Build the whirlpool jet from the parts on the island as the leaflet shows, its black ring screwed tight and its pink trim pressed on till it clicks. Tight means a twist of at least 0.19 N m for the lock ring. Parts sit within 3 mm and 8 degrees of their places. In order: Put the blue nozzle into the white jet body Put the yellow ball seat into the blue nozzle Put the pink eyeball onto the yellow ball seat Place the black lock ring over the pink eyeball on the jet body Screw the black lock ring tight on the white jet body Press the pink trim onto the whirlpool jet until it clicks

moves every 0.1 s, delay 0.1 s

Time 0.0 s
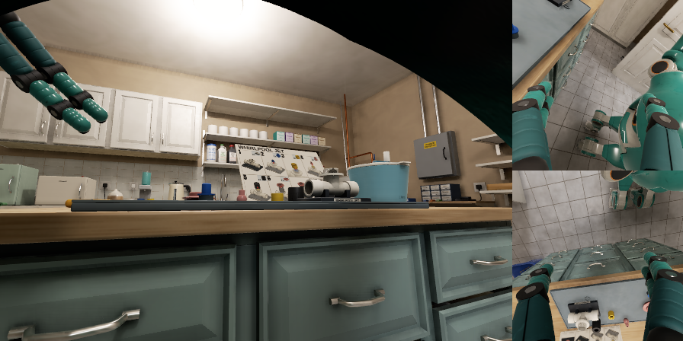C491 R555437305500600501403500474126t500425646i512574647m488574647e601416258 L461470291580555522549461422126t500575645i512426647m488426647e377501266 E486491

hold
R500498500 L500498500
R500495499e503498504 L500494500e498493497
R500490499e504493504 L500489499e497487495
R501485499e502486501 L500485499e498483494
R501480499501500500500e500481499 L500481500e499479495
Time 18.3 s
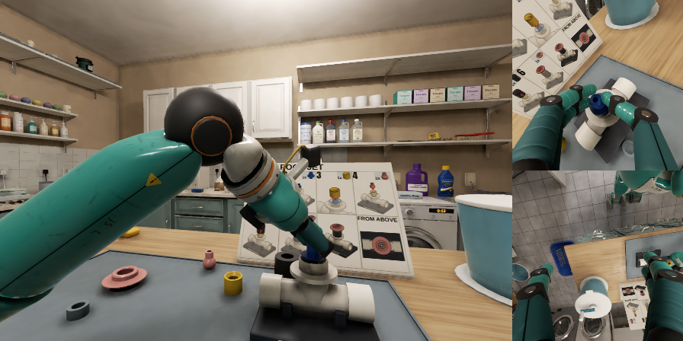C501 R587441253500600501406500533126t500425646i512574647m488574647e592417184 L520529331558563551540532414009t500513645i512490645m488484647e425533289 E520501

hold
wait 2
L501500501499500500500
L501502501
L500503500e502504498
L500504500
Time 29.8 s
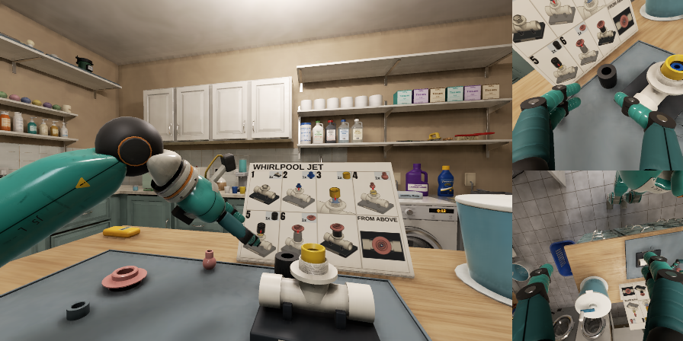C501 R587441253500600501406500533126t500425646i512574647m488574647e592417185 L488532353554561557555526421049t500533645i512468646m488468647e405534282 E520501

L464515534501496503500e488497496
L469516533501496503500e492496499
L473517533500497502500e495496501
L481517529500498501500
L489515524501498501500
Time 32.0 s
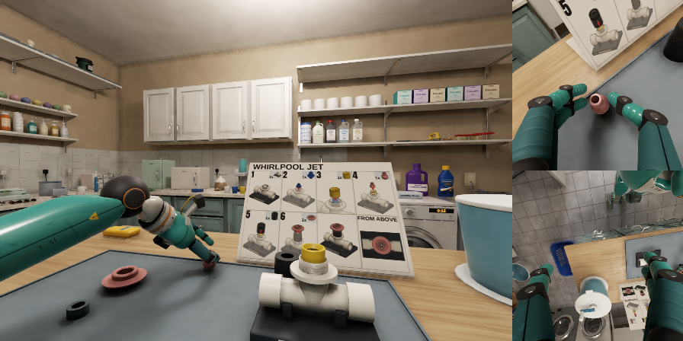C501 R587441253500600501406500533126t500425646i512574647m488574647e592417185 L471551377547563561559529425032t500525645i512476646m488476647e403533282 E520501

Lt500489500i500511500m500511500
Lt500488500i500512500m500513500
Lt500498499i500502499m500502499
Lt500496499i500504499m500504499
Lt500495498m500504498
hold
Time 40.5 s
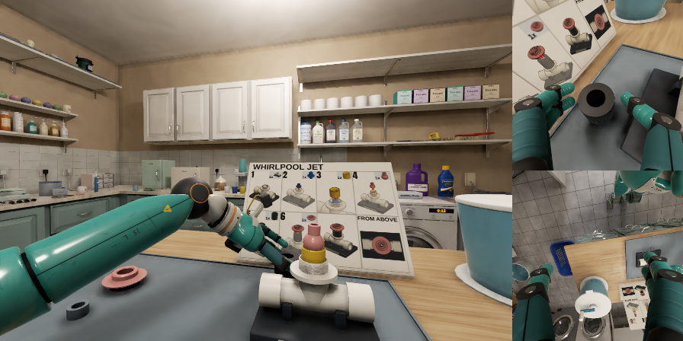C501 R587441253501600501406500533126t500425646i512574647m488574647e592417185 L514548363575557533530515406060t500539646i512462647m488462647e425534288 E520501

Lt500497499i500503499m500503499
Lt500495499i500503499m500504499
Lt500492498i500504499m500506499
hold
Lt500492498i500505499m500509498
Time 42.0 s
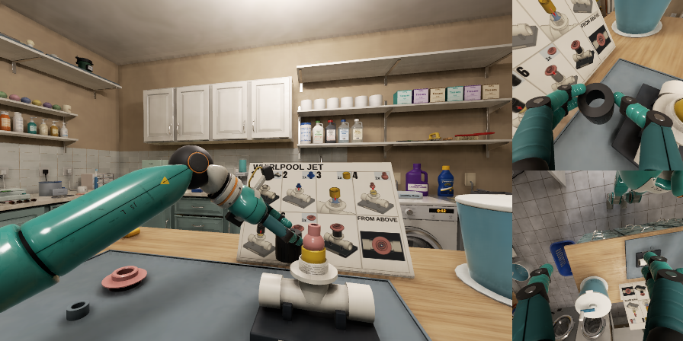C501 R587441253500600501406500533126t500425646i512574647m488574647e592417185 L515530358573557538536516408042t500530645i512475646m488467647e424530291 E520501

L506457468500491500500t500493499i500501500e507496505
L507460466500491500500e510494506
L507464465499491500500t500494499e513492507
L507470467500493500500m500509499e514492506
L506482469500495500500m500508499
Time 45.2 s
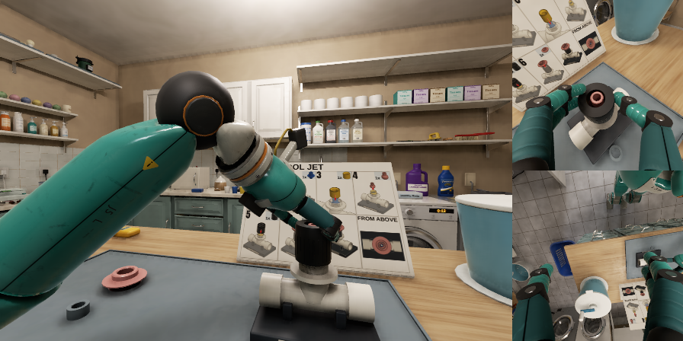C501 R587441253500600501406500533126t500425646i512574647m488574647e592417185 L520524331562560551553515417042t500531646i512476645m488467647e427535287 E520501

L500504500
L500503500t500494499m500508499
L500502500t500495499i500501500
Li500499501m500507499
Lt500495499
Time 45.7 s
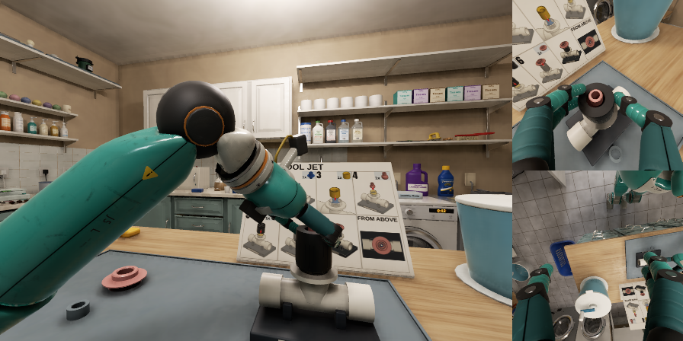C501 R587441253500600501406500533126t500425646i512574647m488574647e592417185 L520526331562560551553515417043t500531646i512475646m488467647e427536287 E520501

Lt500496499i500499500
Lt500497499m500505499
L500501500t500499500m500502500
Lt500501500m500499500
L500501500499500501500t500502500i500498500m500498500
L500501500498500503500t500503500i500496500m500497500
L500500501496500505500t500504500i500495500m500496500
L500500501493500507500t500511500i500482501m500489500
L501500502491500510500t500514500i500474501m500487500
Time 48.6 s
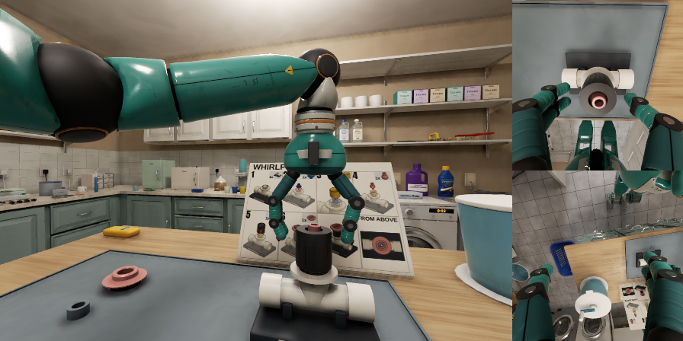C501 R587441253500600501406500533126t500425646i512574647m488574647e592417185 L520526332500600500600500491078t500548646i512453646m488453646e451482306 E520501

L500499500500452499500e499495500
L499501500499463500500
L499500501500476500500
L500500500500488500500
hold
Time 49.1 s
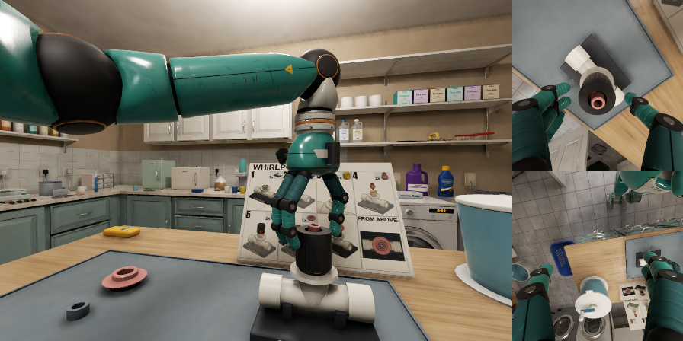C501 R587442253500600501406500533126t500425646i512574647m488574647e592417184 L520526332500600500583500555078t500548646i512453646m488453646e451481306 E520501

hold
L500501500500501500500t500497500i500504500m500504500
L500502499500502500500t500489500i500512500m500512500
L499501499500503500500i500512500m500512500
L499500500500505500500t500491499i500512500m500512500
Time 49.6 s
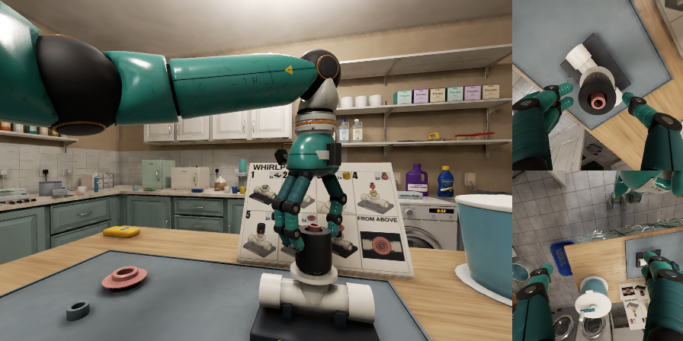C501 R587442253500600501406500533126t500425646i512574647m488574647e592417184 L520527332500600500584500554062t500540646i512462647m488461647e451481306 E520501

L500500500500513500500t500489499i500512500m500512500
L500500500500523500500t500488500i500512500m500512500
L500500501500537500500t500489500i500505500m500506500
L500500501500549501500t500498499i500502499m500501499
L500501501500553501500t500493498i500506498m500506498
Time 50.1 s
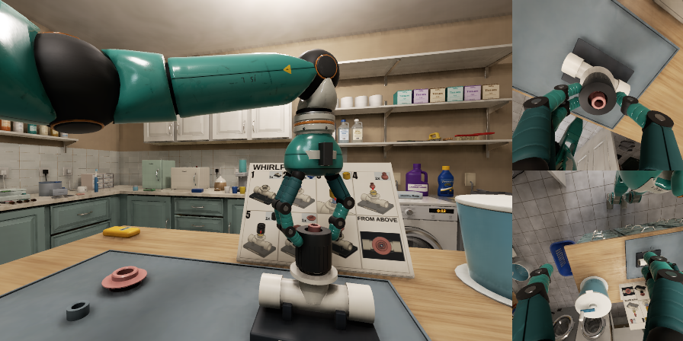C501 R587442253500600501406500533126t500425646i512574647m488574647e592417185 L520527332500600500600500501047t500533646i512469647m488469647e451480306 E520501

L500501501500554501500t500488496i500510497m500510497
L500500501500554500500t500486497i500511498m500511498
L500500501500555500500i500511498
L500500501500555501500
L500500501500555501500t500486497
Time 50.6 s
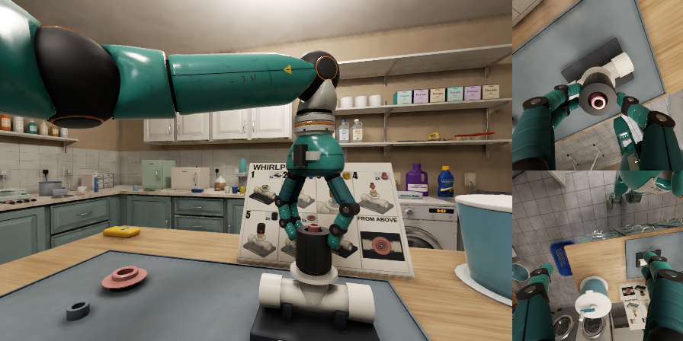C501 R587441253501600501406500533126t500425646i512574647m488574647e592417185 L520527332500600500552500414046t500533645i512470646m488470646e451479306 E520501

L501500501500554500500
L501500501500554500500
L501500501501555500500
L501500501501555500500e500502500
L501500501500555501500
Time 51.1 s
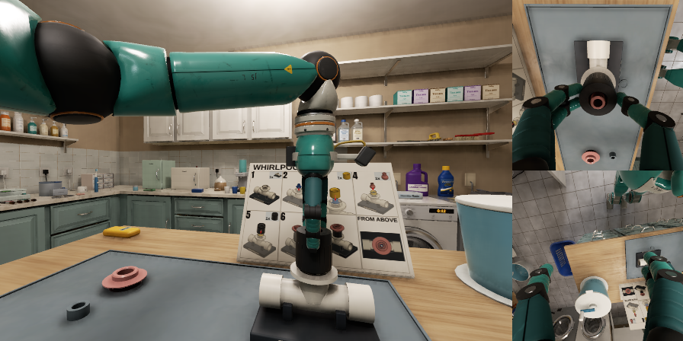C501 R587441253501600501406500533126t500425646i512574647m488574647e592417185 L520527332500600500452500412046t500533645i512471647m488471647e451478306 E520501

L501500500500551501500
L501500500500531500500
L501500501500511500500
hold
hold
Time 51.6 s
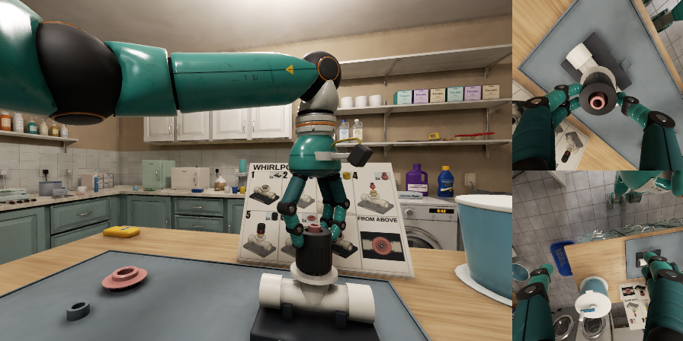C501 R587442253501600501406500533126t500425646i512574647m488574647e592417185 L520527332499600500416499446046t500533645i512471646m488471647e451478306 E520501

L501499501500498500500t500489498i500507499m500507499
L501499501500495499500t500496500i500503500m500502500
L501500500501487499500t500501500i500499500m500499500
L500500500501476500500t500502500i500498500m500498500
L500500501500462500500t500503500i500496500m500497500
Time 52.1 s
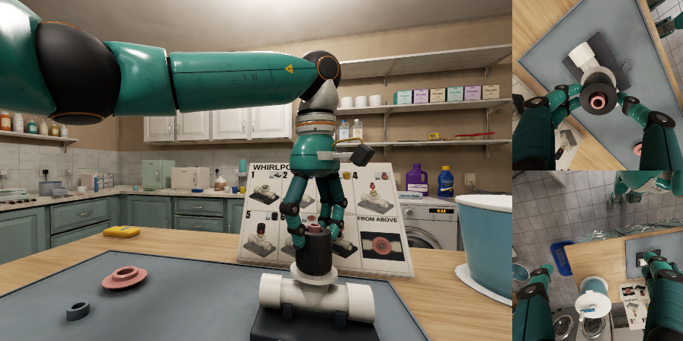C501 R587442253501600501406500533126t500425646i512574647m488574647e592417184 L520527332500600500429500430049t500536646i512470647m488469647e451478306 E520501

L500500500500451499500t500504500i500495500m500496500
L500500500500447499500t500507500i500491500m500491500
L500500500500446499500
L500500500500445499500t500502500
L499500500500446499500
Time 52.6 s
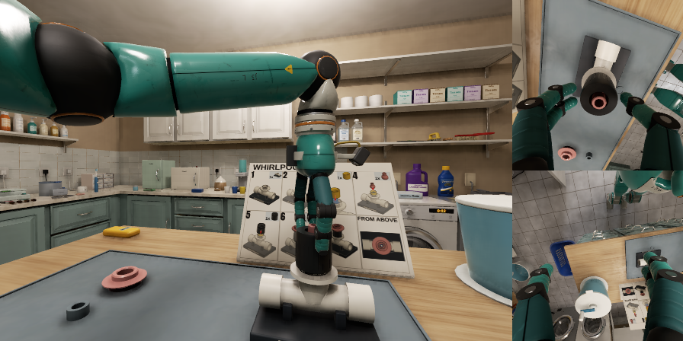C501 R587442253501600501406500533126t500425646i512574647m488574647e592417184 L520527333500600500521500402065t500542646i512461647m488461647e451478306 E520501

L499500500500446500500
L500500499500445500500e501505501
L500500499500445499500
L500501500500446499500
L500499500500446499500
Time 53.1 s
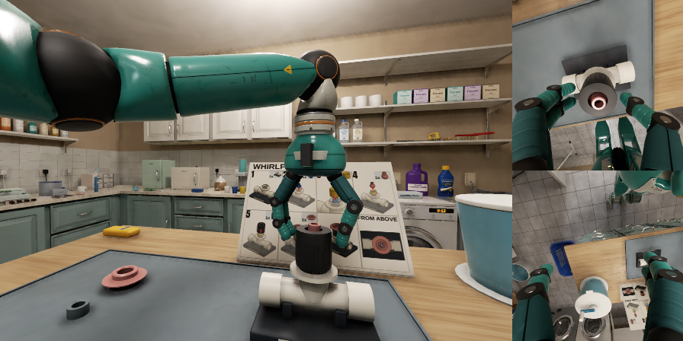C501 R587441253500600501406500533126t500425646i512574647m488574647e592417185 L520526332500600500595500468065t500542646i512460647m488460647e451480307 E520501

L500500499500445499500
L500500499500445500500
L500500500500446500500
L501500500500446499500
L500500500500445499500
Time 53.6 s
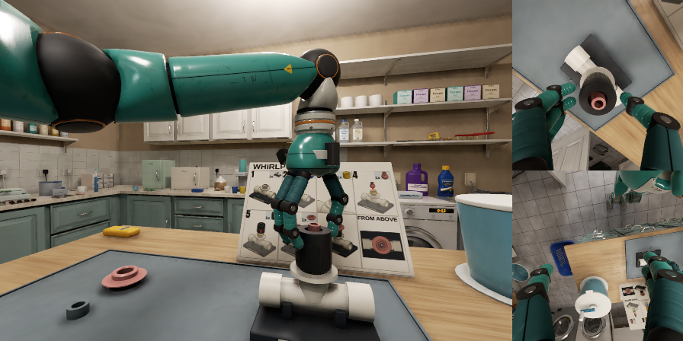C501 R587441253500600501406500533126t500425646i512574647m488574647e592417185 L520526332500600500575500566065t500542646i512460647m488460647e451480307 E520501

L500500499500445500500
L500500499500446500500
L501500500500446499500
L501500500500446499500
L500501500500446499500
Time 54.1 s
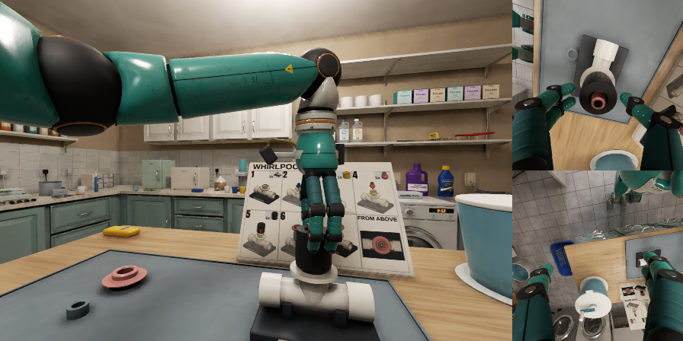C501 R587441253500600501406500533126t500425646i512574647m488574647e592417185 L520526332500600500481500598065t500542646i512460647m488460647e451481307 E520501

L500500501500445499500e500497499
L500500501500446500500
L500499500500446500500
L500502500499445499500
L500500501500449499500
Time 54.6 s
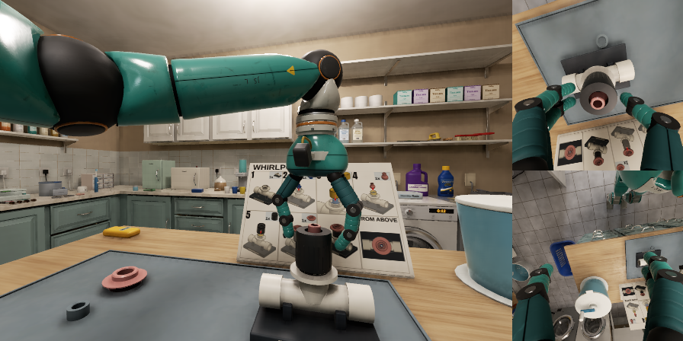C501 R587442253500600501406500533126t500425646i512574647m488574647e592417185 L520527332500600500405500532065t500542646i512460647m488460647e452481306 E520501

L500500500500469500500
L500500499500489500500
L500500500
hold
Lt500496500i500504500m500504500
L501500500500501500500t500488500i500512500m500512500
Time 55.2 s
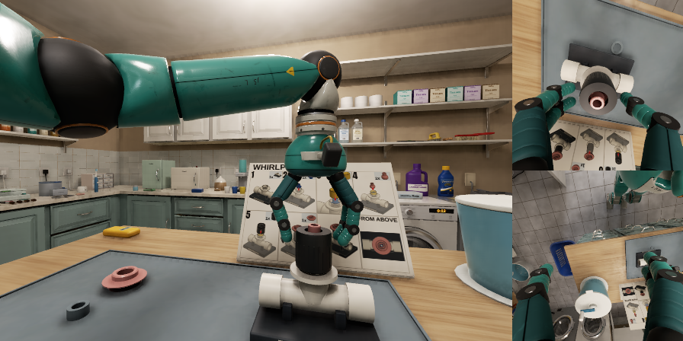C501 R587441253501600501406500533126t500425646i512574647m488574647e592417185 L520527332500600500400500505064t500542646i512460647m488460647e452482306 E520501

L501500500500504500500t500488500i500512500m500512500
L500500500500513500500t500488500i500512500m500512500
L500500499500524500500t500498499i500499499m500500499
L501500499500538500500t500493498i500502499m500502499
L501500500500549500500t500488496i500506498m500506498
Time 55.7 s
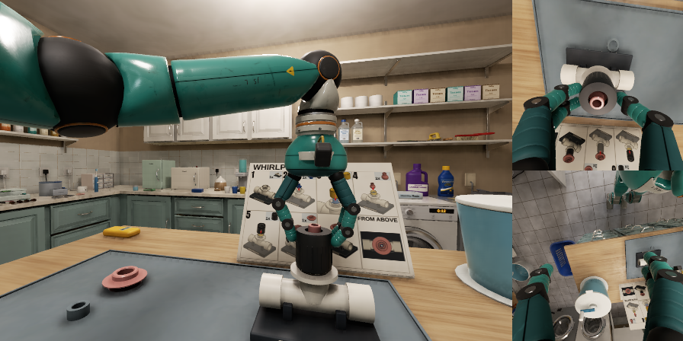C501 R587441253501600501406500533126t500425646i512574647m488574647e592417184 L520527332500600500405500532048t500534646i512469647m488469647e452481306 E520501

L500500500500553500500t500486496i500508498m500507498
L500499499500554501500t500485496i500510498m500510498
L500499499500555501500
L500499499500555500500t500486497i500510498
L500499499500555500500
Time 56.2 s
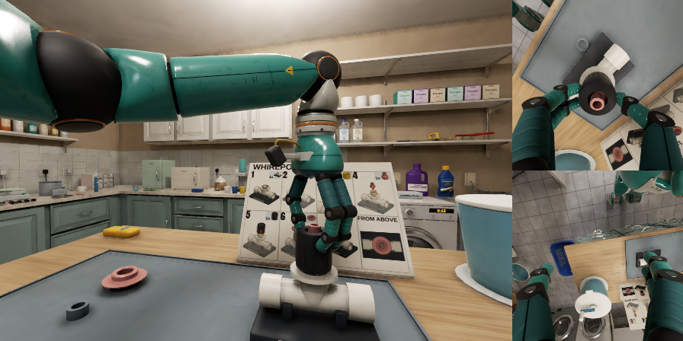C501 R587441253500600501406500533126t500425646i512574647m488574647e591417184 L520527332500600500478500598046t500533645i512470646m488470646e451480306 E520501

L500499499500554501500
L500499500501555501500
L499499500501555500500
L499499500500554500500
L499499501500554501500
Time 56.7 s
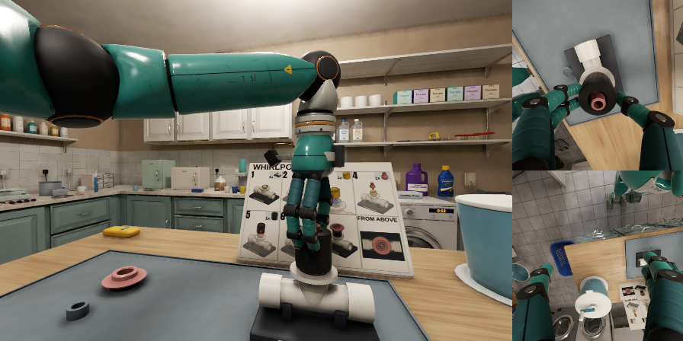C501 R587441253500600501406500533126t500425646i512574647m488574647e592417184 L520527332501600500573500568046t500533645i512470646m488470646e450479307 E520501

L499499501500555501500
L500499501500555501500
L500499501500554500500
L500499501500554500500
L500499501501555500500
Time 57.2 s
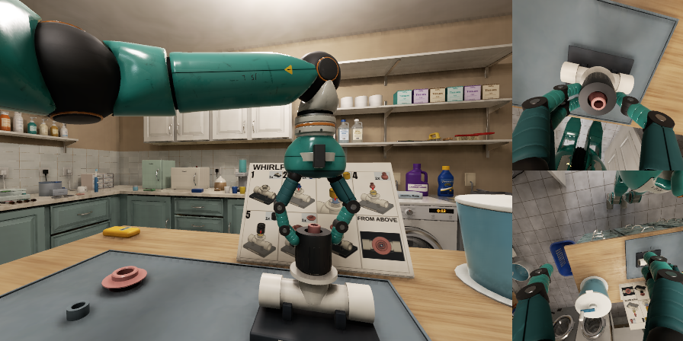C501 R587441253501600501406500533126t500425646i512574647m488574647e592417184 L520527332500600499596500471046t500533645i512470646m488470646e451478306 E520501

L500499502501555500500e500502501
L500499502500555501500
L500499502500554501500
L501499502500554500500
L501499501500555500500
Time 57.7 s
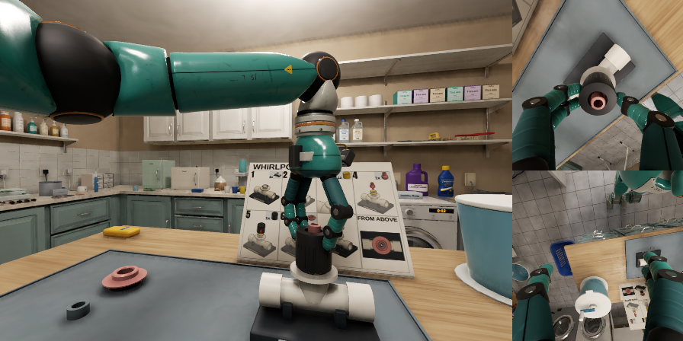C501 R587441253501600501406500533126t500425646i512574647m488574647e592417185 L520527332500600499523499403046t500533645i512470646m488470646e451478307 E520501

L501499501501555500500
L501499501501555500500
L502499501500554501500
L502499501500551501500
L501499500500531500500
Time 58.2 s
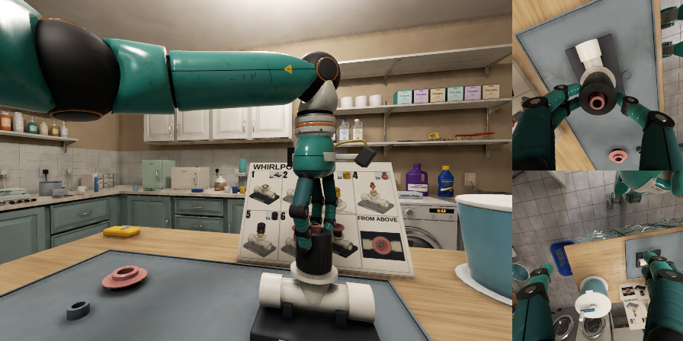C501 R587441253501600501406500533126t500425646i512574647m488574647e592417185 L520527332499600499428499431046t500533646i512470646m488471646e451477307 E520501

L501499500500511499500
hold
hold
L501499500500499500500t500489498i500507499m500507499
L501499500500496500500t500496500i500502500m500502500
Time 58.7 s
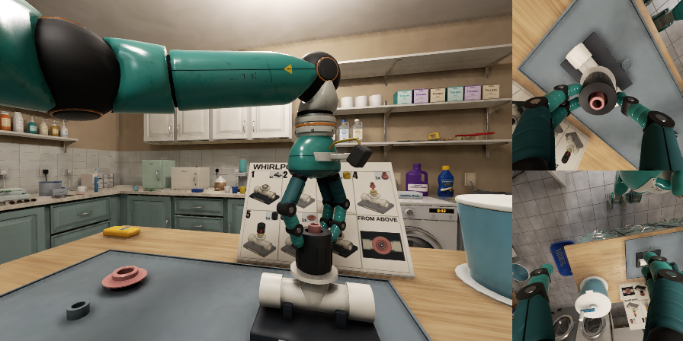C501 R587441253501600501406500533126t500425646i512574647m488574647e592417185 L520527332500600499416500445046t500533646i512470646m488470646e451477307 E520501

L501499500500487500500t500501500i500499500m500499500
L501499500500476500500t500502500i500498500m500498500
L501500500500462499500t500503500i500496500m500497500
L500500500500451499500t500503500i500495500m500496500
L499500500500447500500t500507500i500492500m500492500
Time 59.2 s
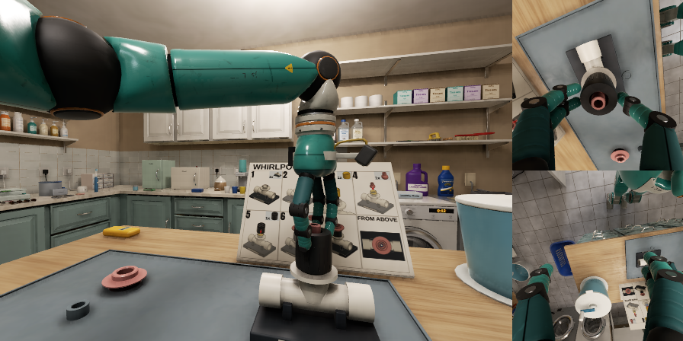C501 R587441253500600501406500533126t500425646i512574647m488574647e592417185 L520527332500600500459500409053t500537646i512467647m488467647e451477307 E520501

L499500500500446500500t500505500
L500500500500445499500t500503500e500504500
L500500500500445499500m500497500
L499500500500446500500t500499500
L499500500500446500500
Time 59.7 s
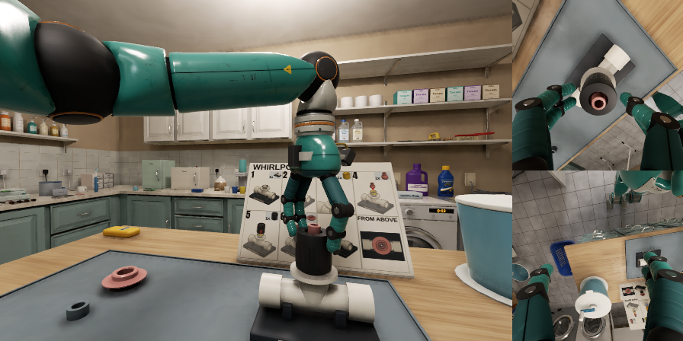C501 R587441253500600501406500533126t500425646i512574647m488574647e592417185 L520527332500600499558500418064t500542646i512461647m488460647e451478306 E520501

L500500500500446500500
L500500500500446499500
L500500499501445499500
L500500499500445500500
L500500500500445500500
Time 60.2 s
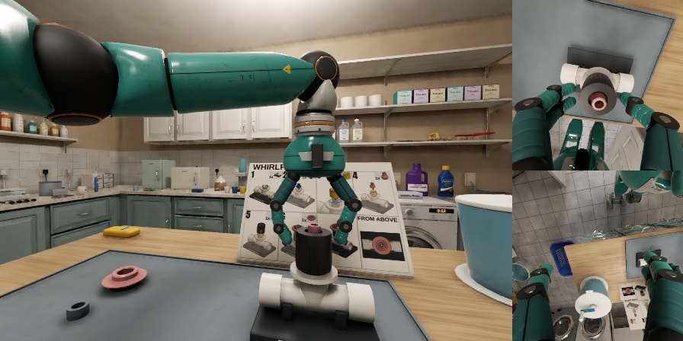C501 R587441253501600501406500533126t500425646i512574647m488574647e592417185 L520527332500600500600500509064t500541646i512461647m488460647e450478307 E520501

L500500500500446499500
L500500499500446499500
L500500499500445500500
L501500500500445500500
L501500500500446499500e501505500
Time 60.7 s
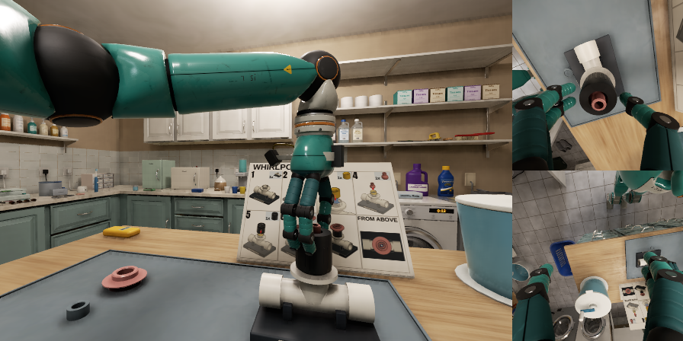C501 R587441253501600501406500533126t500425646i512574647m488574647e592417185 L520527332500600500542500591064t500541646i512461647m488460647e451479307 E520501

L500500500500446499500
L500500500500446500500
L501499500500445500500
L501500500500445499500
L500500500500445499500
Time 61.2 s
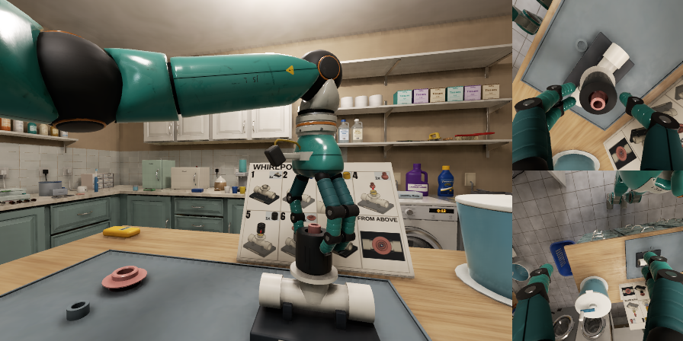C501 R587441253500600501406500533126t500425646i512574647m488574647e592417185 L520527332500600500443500582064t500541646i512461647m488460647e451480306 E520501

L500500501500446499500
L500500501500446499500
L500500500500450500500
L500500500500469500500
L500500500500489500500
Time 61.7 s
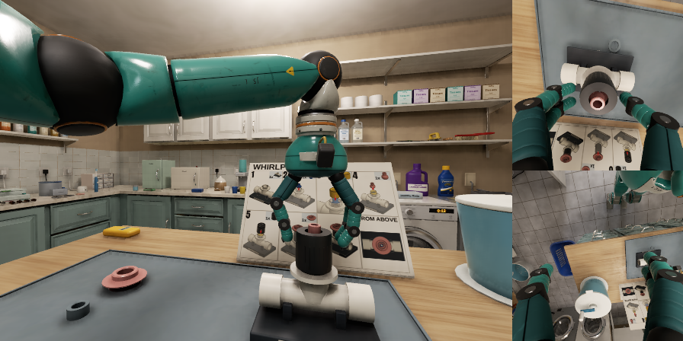C501 R587441253500600501406500533126t500425646i512574647m488574647e592417185 L520527332500600500400500508064t500541646i512461647m488460647e452481306 E520501

hold
hold
L500500500500502500500t500496500i500504500m500504500
L500500500500504500500t500488500i500512500m500512500
L500500500500513500500t500488500i500512500m500512500
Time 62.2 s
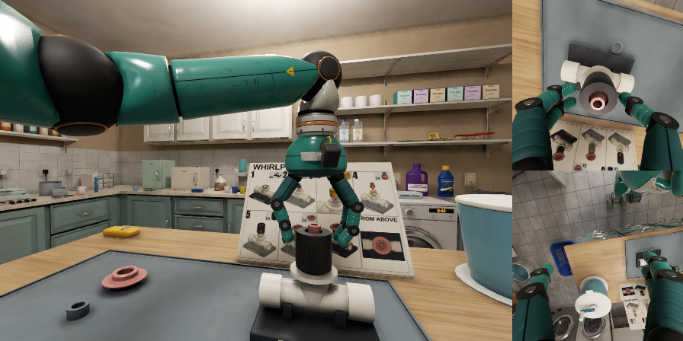C501 R587441253500600501406500533126t500425646i512574647m488574647e592417185 L520527332500600500400500509056t500537646i512464647m488464647e452481306 E520501

L500500500500524500500t500487500i500512500m500512500
L501500500500537500500t500498499i500499500m500499500
L501500500500549501500t500493498i500502499m500502499
L501500500500554501500t500488496i500507498m500506498
L500500499500554500500t500486496i500509498m500508498
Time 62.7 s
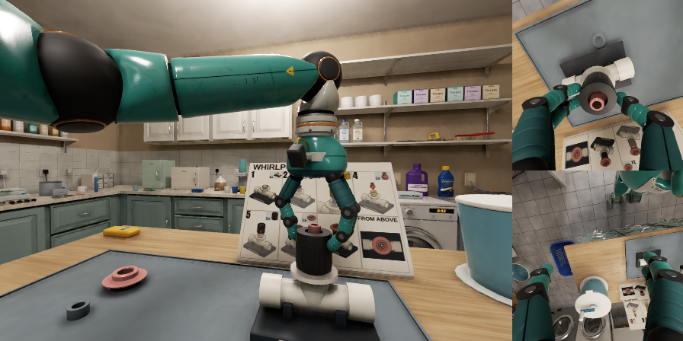C501 R587441253501600501406500533126t500425646i512574647m488574647e592417185 L520527332499600500433500574046t500533646i512469647m488470647e451480306 E520501

L500499499500554500500t500484496i500511498m500510498
L500499499500555501500
L500499499500555501500
L500499499500554500500
L500499500500554500500
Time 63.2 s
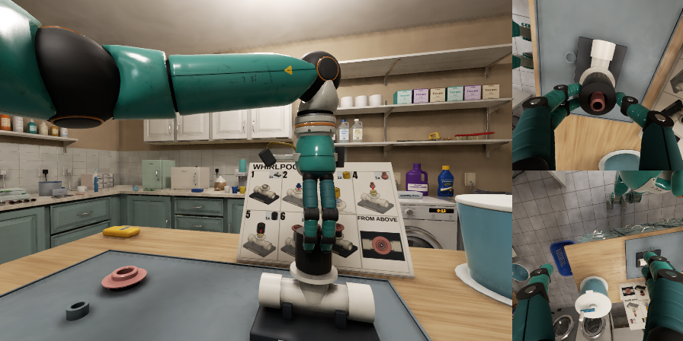C501 R587441253500600501406500533126t500425646i512574647m488574647e592417184 L520527332500600500530500595045t500532646i512470647m488470647e450479306 E520501

L500499500500555501500e500502500
L499499500501555501500
L499499500500554500500
L499499500500554500500
L499499501500555501500
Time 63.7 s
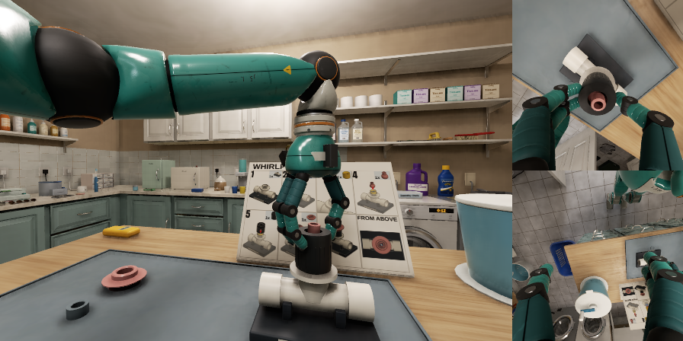C501 R587441253500600501406500533126t500425646i512574647m488574647e592417185 L520527332500600500598500522045t500532646i512470647m488470647e450479307 E520501

L499499501501554501500
L499499501500554500500
L499499501500555500500
L500499502500555501500
L500499502500555501500
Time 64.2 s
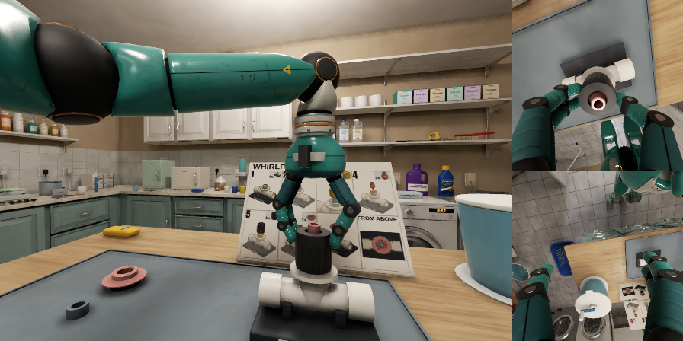C501 R587441253500600501406500533126t500425646i512574647m488574647e592417185 L520527332500600499568500426045t500532646i512470647m488470647e451478307 E520501

L500499502501554500500
L500499502501554500500
L500499502500554500500
L501499502500555501500
L501499501501554501500
